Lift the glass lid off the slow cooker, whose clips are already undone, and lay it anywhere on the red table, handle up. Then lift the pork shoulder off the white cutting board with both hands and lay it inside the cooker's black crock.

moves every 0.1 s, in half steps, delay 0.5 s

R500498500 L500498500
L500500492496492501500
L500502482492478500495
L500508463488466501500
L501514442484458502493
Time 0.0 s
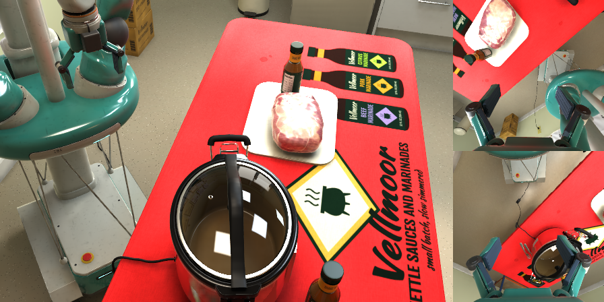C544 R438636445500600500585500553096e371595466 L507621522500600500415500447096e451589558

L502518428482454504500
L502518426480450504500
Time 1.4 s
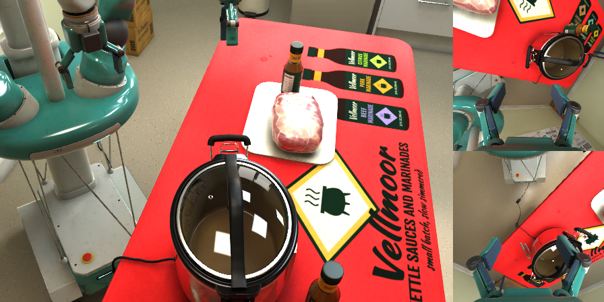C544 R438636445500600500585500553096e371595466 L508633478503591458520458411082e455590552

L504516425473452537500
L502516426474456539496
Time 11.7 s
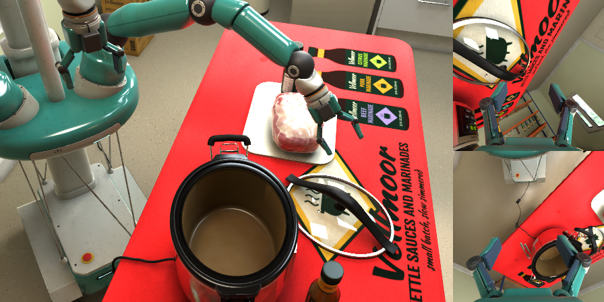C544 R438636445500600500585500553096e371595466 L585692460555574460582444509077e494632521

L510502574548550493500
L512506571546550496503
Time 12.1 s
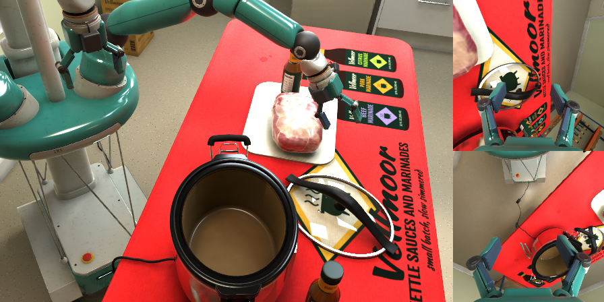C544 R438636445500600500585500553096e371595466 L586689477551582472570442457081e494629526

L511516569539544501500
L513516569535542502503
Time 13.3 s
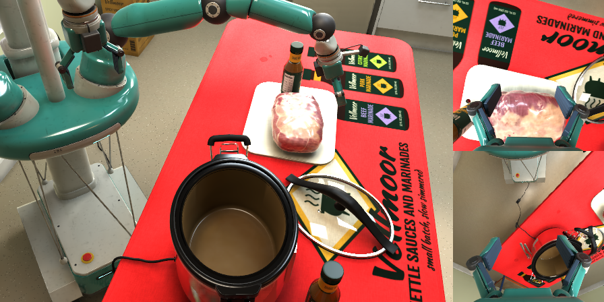C544 R438636445500600500585500553096e371595466 L593697516539592499497500400094e501639535

R500512500e500514500 L500512502e500514500
R498528502e500530500 L498528502e500530500
R498540502e498540500 L498542500e500540500
R500548500e496540499 L500548500e500542500
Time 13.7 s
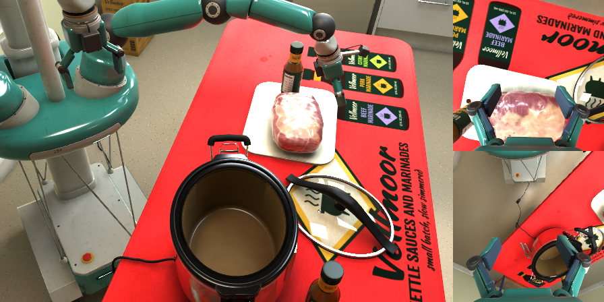C544 R438636445500600500585500553096e371595466 L593697516539592499497500400094e501639535

R500544500e498538498 L500544500e500540500
R498536500e498538500 L500536502e500538500
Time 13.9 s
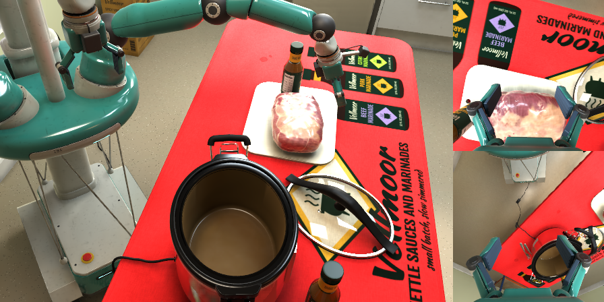C544 R438637445500600500585500553096e371595466 L593697516539592499497500400094e501639535

R498532502e500540500 L500530502e500538500
R498536502e500540500 L498534502e500538500
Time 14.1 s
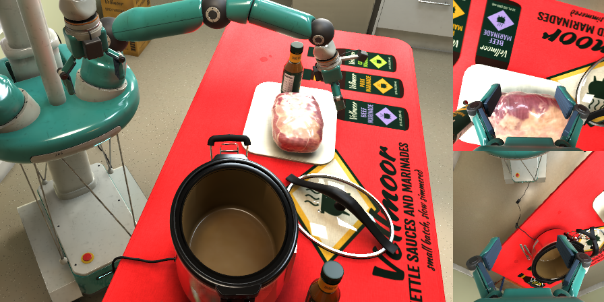C544 R438641445499600500585500553096e371598466 L593702516539592499497500400094e501643535

R500538502e500540500 L498536500e500538500
R500536500e500540500 L500536500e500540500
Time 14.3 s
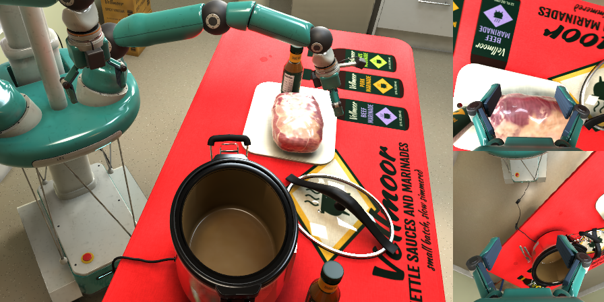C544 R438647445500600500585500553096e371602466 L593708516539592499497500400094e501647535

R500526500e502540502 L500526500e500538498
R498512500e504530501 L500514500e500526498
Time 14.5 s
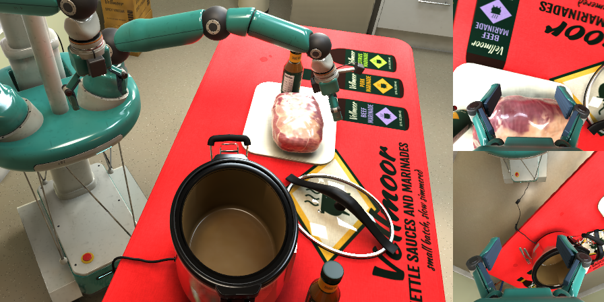C544 R438651445500600500585500553096e371607466 L593712516539592499497500400094e501652535

hold
hold
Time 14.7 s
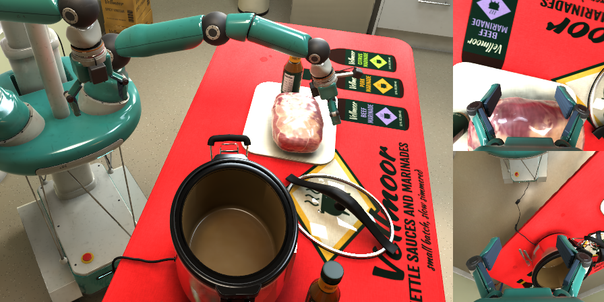C544 R438656445500600500585500553096e371611466 L593716516539592499497500400094e501656535

hold
hold
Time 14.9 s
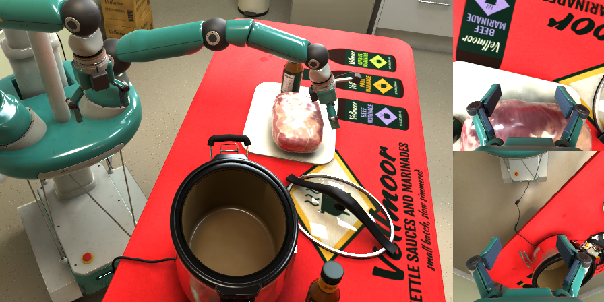C544 R438660445500600500585500553096e371615466 L593720516539592499497500400094e501660535

R512514506508514492482 L490500502
R523530513519528483464 L478500501500498500500
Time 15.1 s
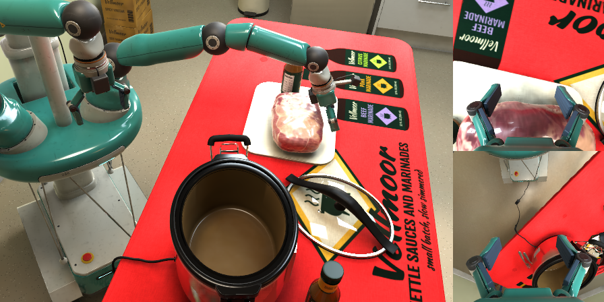C544 R438661445500600500585500553096e371619466 L593721516539592499497500400094e501664535

R539554520527536482500 L463500498500492502500
R555574527535540482460 L450502497499486506500
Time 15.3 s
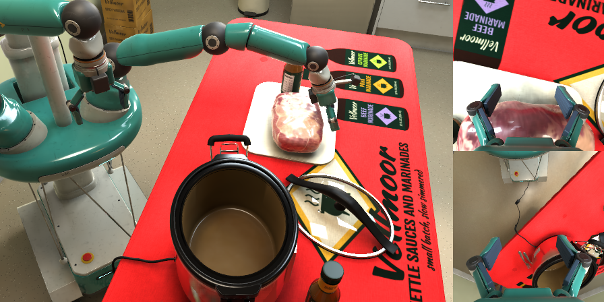C544 R438660445500600500585500553096e371619466 L593721516539592499497500400094e501664535

R564586531544544484460 L444502496498478511500
R564588531549546489460 L435504494497470515500
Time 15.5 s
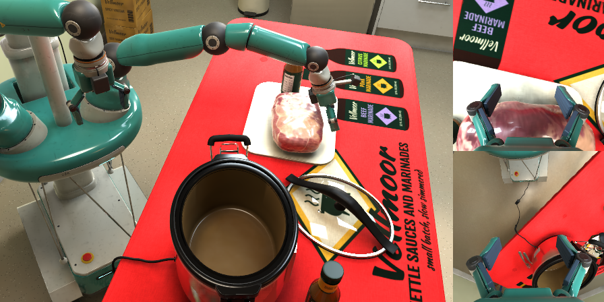C544 R438661445500600501585499552096e371619466 L593722516539592499497500400094e501664535

R564588531556544492468 L428508489496466517500
R564588531558540493466 L429508485495464515500
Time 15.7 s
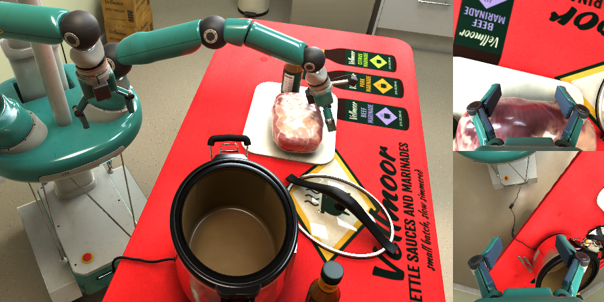C544 R441665446508599509591489540090e370619465 L590722516539592499499500400094e499659536

R566588528558540495500 L430508481495466515500
R566586528560540493487 L429506475496470517500
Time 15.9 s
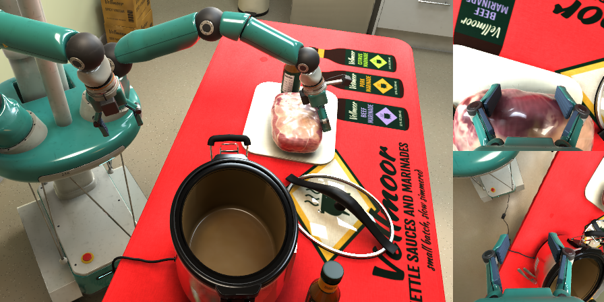C544 R448675450516596521595479523064e370620462 L585722516537593501505500400094e497654537

R566582530557542489500 L432506462495476515500
R566578530553544488500 L436506453495480513500
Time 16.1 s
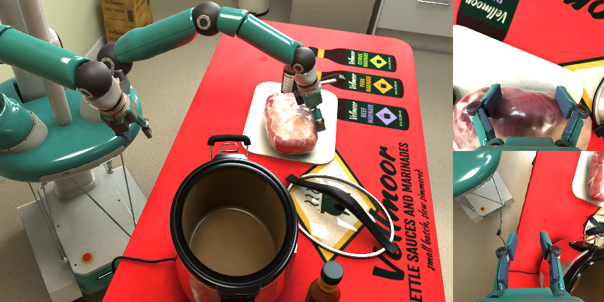C544 R455685453524590536596474502035e373623459 L579722516532595505516499401095e495650538

R568572530550544487500 L437504448494484512500
R568568528546542488500 L439504446494486510500
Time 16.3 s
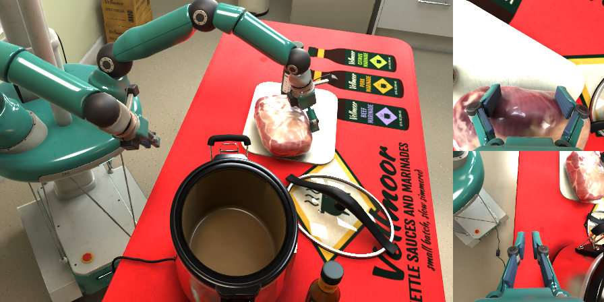C544 R463695457532580551595474482007e378629454 L572722515528596507527499404095e493646538

R568564528541538489500 L443504445496492509500
R564556529535534490500 L447504444495496507500
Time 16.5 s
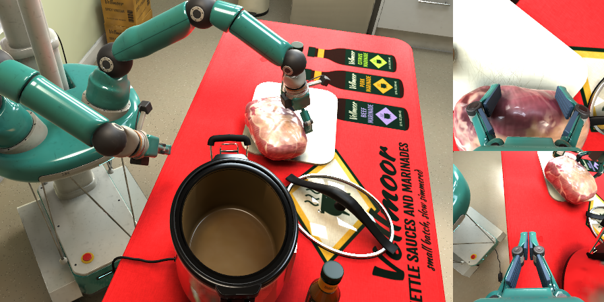C544 R470705460542567561590478462000e383635449 L566722513522597508536500407095e491644537

R550542524521522493500 L449504444497500505500
R532526515509510496500 L450502443497504503500
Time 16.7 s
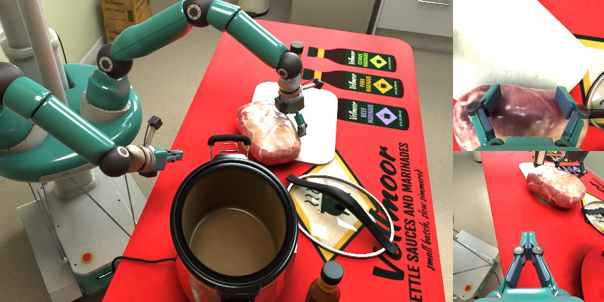C544 R478713464555552565581484444000e387642446 L560723508518598508541500409095e489642536

R516510507 L452502443497506503500
L455504446497508503500
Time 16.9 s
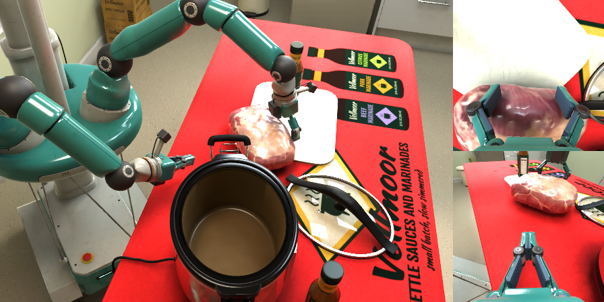C544 R485721467567539563571492430000e392649445 L554723503515599508543500410095e488640534

L464504457498506502500
L475502469
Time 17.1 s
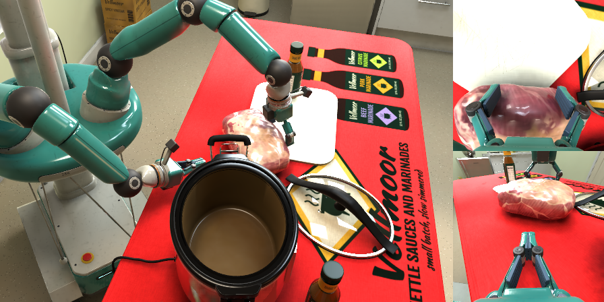C544 R492727470575530560562499422000e398656445 L549723498514599507543500410096e486639533

L483504481496498501500
L490504490496498501500
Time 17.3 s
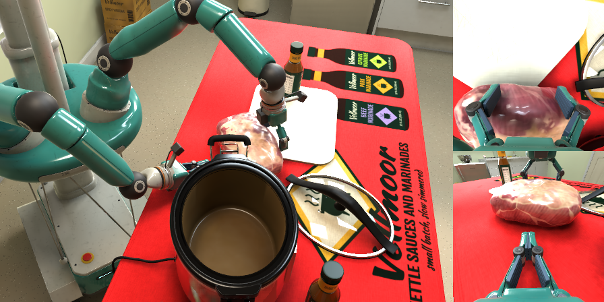C544 R495729471576528558561501420000e401661446 L545722493514599507540500408096e485637531

L492502492
hold
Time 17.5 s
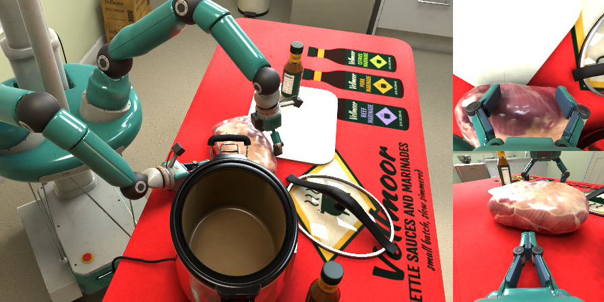C544 R495729471576527558560500420000e401661446 L541723489513599506536501407095e483637529

hold
hold
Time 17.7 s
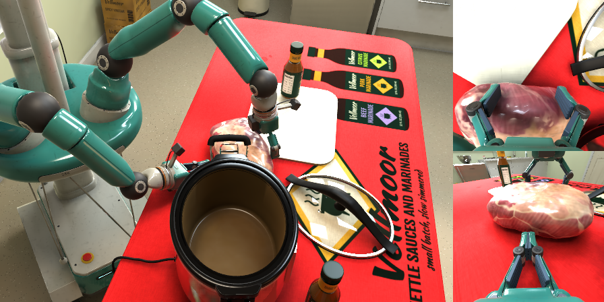C544 R495729471577528558560500420000e401661446 L539723487514599507535501406095e483636528

R498496500
R498494500
hold
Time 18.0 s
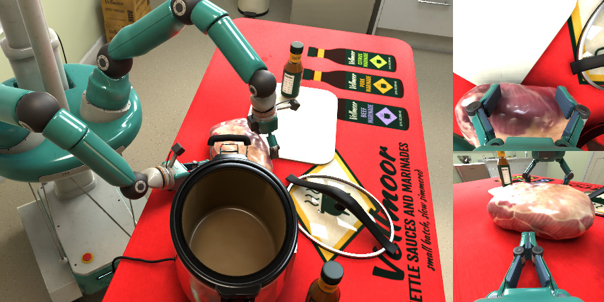C544 R495729471577528558560500420000e401661446 L539723486514599506535501406095e483636528

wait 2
L512500497
L530498504496496501490
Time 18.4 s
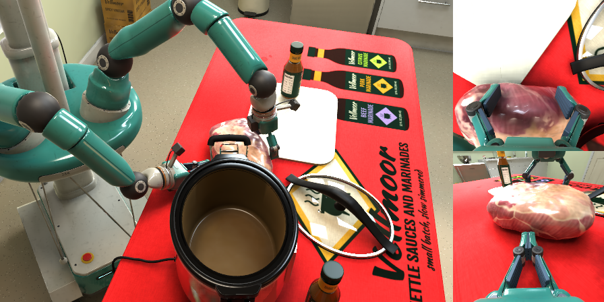C544 R495729471577528558560500420000e401661446 L539723486514599506535501406095e483636528

L541496507498498500460
L542496513496498501460
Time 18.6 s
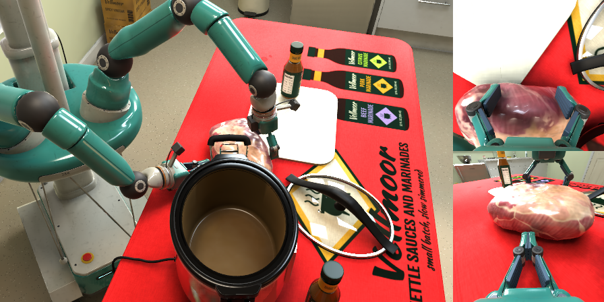C544 R495729471577528558560500420000e401661446 L539723486514599506535501406095e483636528

L523500513484498510460
L505504515469500519460
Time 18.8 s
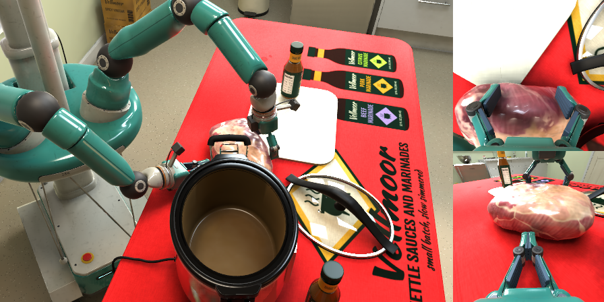C544 R495729471577528558561500420000e401661447 L539723486513599506535501406095e483636528

L497512521457502528460
L493516524450502534460
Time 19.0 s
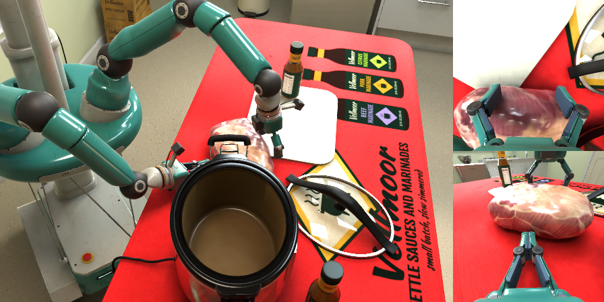C544 R495729471577527558560500420000e401661447 L543723487513599505536500407094e484638527

L487516515448500534460
L482514504448500534471
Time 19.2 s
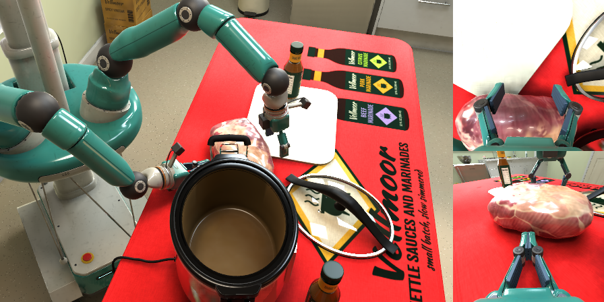C544 R495729471577527558560500420000e401661447 L547723488511599503536499407079e486640527

L483508498454502531500
L488502494462502525500
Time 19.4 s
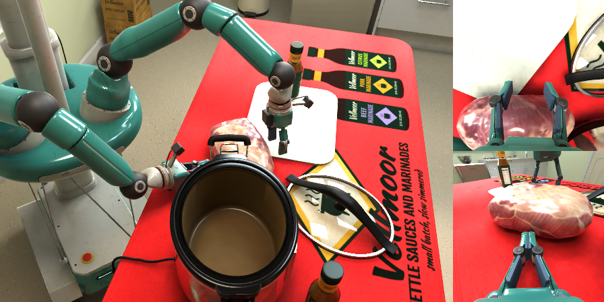C544 R495729471577527558561500420000e401661447 L547724490502599490536489407051e488641531

R501498504 L488498494479500515500
R503498505 L482498494
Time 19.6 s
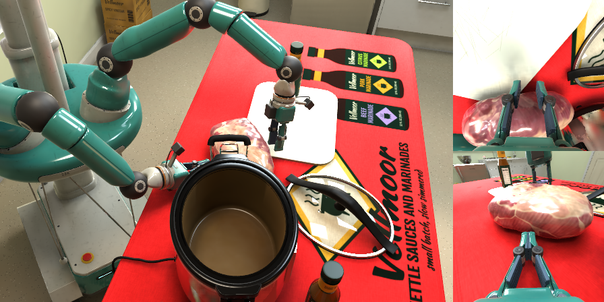C544 R495729471577527558561500420000e401661446 L546726492489595471538477411022e491644536

R507500511 L474498492
R509500514498500500500 L467498491
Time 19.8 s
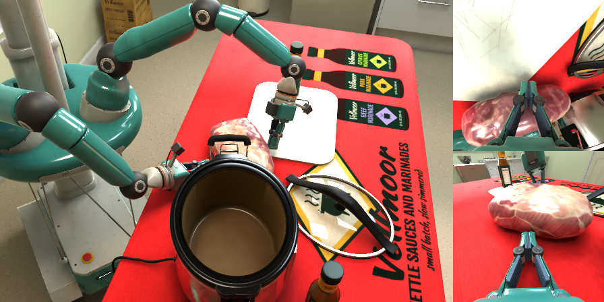C544 R495729471577527558560500420000e401661446 L544728493478586454542466416000e494648541

R512500516 L459498489
R512500516 L451500484
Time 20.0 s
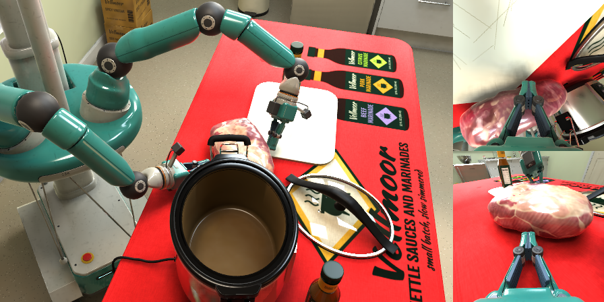C544 R495729471577527558560500420000e401661446 L543728492471577444545459420000e497652543

R510500516 L449500481
R513500520 L447500481
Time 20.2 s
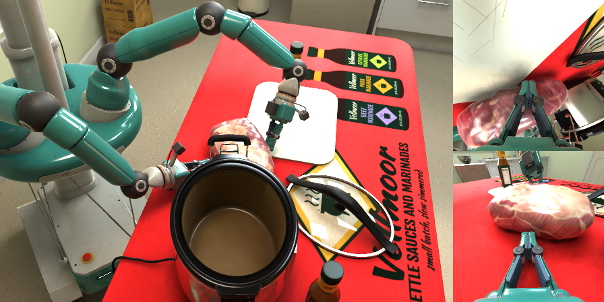C544 R496729472577527558560500420000e401661447 L541728491470576443545458421000e497652543

R513498520 L449500483
R513498520 L455502483
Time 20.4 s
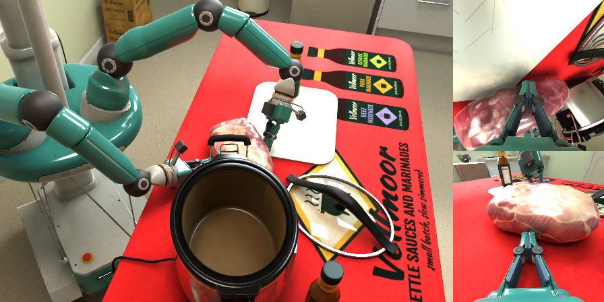C544 R497729474576528558561500420000e402661448 L539728491471577443545458421000e495650544

L460502484
hold
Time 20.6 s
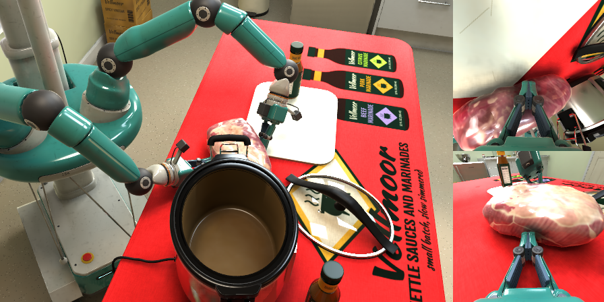C544 R498730474577528558560500420000e403661449 L536728490473577443545458421000e493647544

L466502485
hold
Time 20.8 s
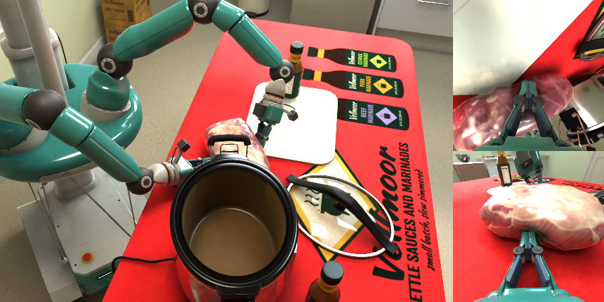C544 R498730475577528558560500420000e404662449 L533728489474578443545458422000e492644544

hold
R512490516 L466496487
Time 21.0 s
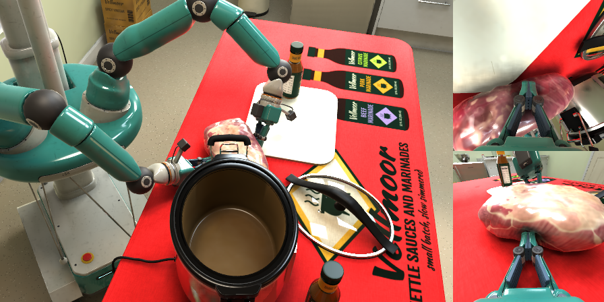C544 R498730476577528558560500420000e404662450 L532728489474578443545457422000e491643544

R510482516 L466488487
R508468519 L465476489
R507456521500498500500 L463466492
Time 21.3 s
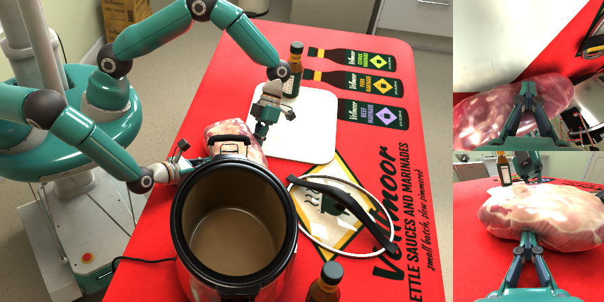C544 R498730476577528557560500420000e404662450 L532728489474578443545458422000e491643544

R501446524 L459458499
R498440529 L456454506
R494442536 L450456513
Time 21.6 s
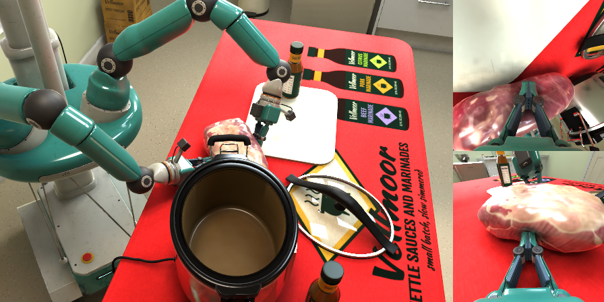C544 R498730476577528557560500420000e404661450 L531727489474578443545458422000e490642545

R489448541 L445460520
R485450542 L442464523
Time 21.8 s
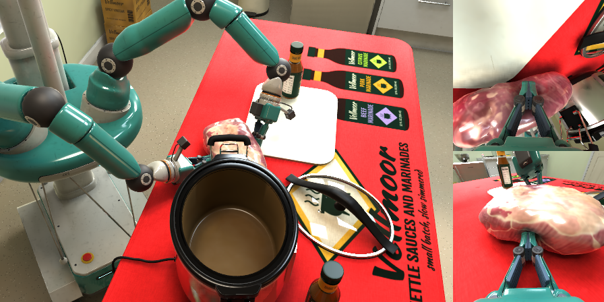C544 R498728476576529557560500420000e403659450 L531726489474578443545458421000e489641545

R487446542 L443460521
R494436536 L450450515
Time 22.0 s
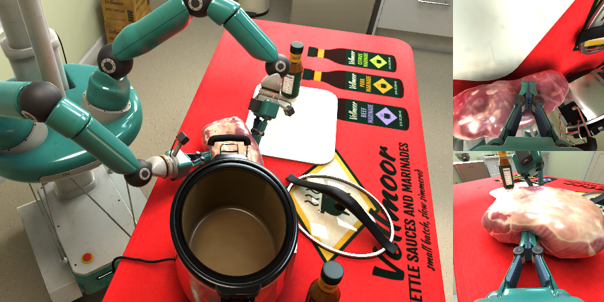C544 R496725477576531558560502420000e401655451 L530722489474578443545458421000e487639546

R500428529 L457442510
R506422519 L464438502
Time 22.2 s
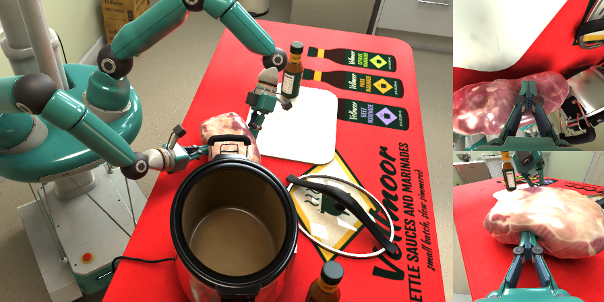C544 R494721480576531558560501420000e399651452 L527718492474578443545458421000e485635548

R511424514 L469438497
R515436513 L474450494
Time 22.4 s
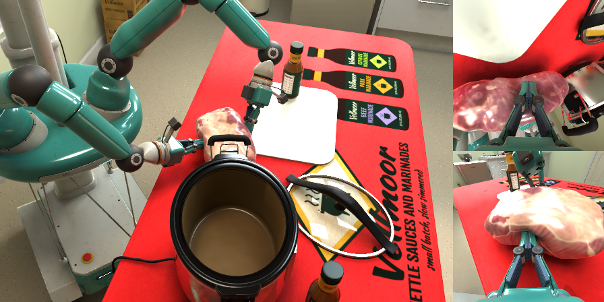C544 R490718484575531558560502420000e397646454 L524715495474578443545458421000e481632550

R517450513 L474464494
R517466511 L474478492
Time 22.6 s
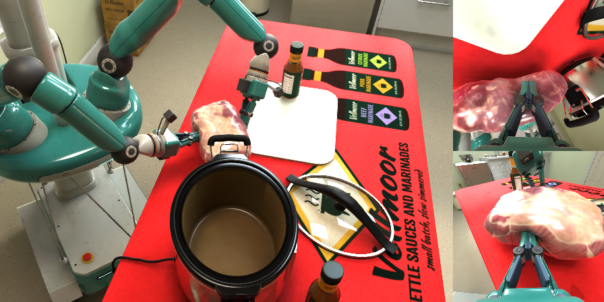C544 R488714487575532558560501420000e395642456 L521711498474578443545458421000e477628552

hold
hold
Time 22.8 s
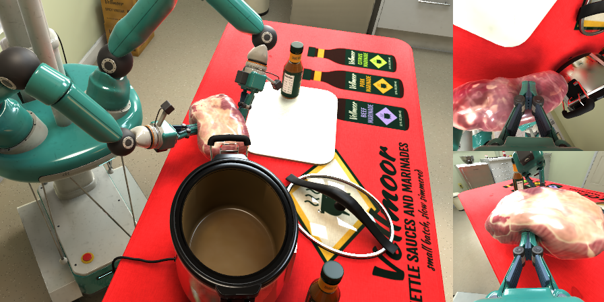C544 R486708488575532558560501420000e392638457 L520705499474578443545458421000e474626553

hold
R517476511
